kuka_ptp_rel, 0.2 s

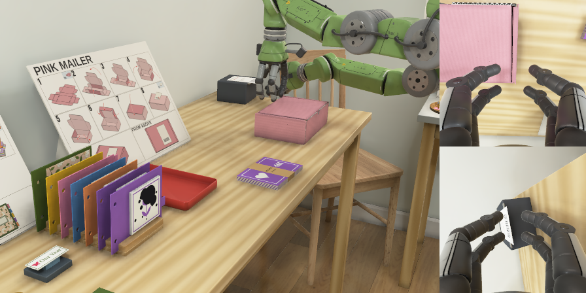R joints 14 4 16 74 156 29 11, 697 -384 862, 87 -34 -34, -32 13 -94, 25, tips 19 -21 146, 18 21 146, -18 21 146, -18 -21 147. L joints -26 16 62 27 49 -133 -15, 554 -30 912, 0 0 -100, -1 100 0, 40, tips 19 30 146, 18 -25 146, -18 -26 146, -18 26 146. Torso joints 694. Base. Camera 25 1335 1278, 42 -84 -34, -89 -46 2

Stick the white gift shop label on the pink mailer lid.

R: PTP_REL {A1 -0.01, A2 0.19, A3 -0.07, A4 -0.23, A5 -0.06, A6 -0.07, A7 0.09}
R: GRIP(25.6)
L: PTP_REL {A1 0.04, A2 0.28, A3 -0.31, A4 -0.09, A5 -0.06, A6 0.12, A7 -0.11}
L: GRIP(33.6)
L: SET_thumb({thumb_x 0.0, thumb_y -1.4, thumb_z 1.4})
L: SET_index({index_x 0.0, index_y -7.5, index_z 2.0})
L: SET_middle({middle_x 0.0, middle_y -7.1, middle_z 2.0})
L: SET_ring({ring_x 0.0, ring_y 6.7, ring_z 2.0})
